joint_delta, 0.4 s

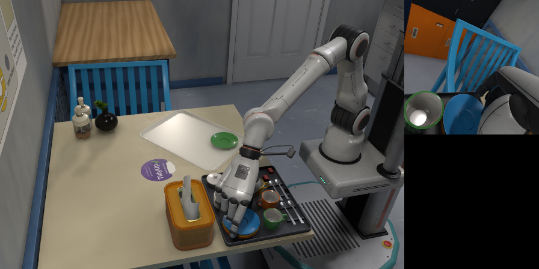R joints -23 18 102 26 34 -61, 612 329 785, 1 2 -100, 64 77 2, 71, tips 22 4 176, 21 131 178, 9 62 105, -14 58 93, -31 55 85. Torso joints 299. Base. Camera 951 1082 1655, -22 -79 -57, -97 25 3

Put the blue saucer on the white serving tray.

R501494496489510507483t501534500i502467501m500500493r500500495l502501494 B500500500
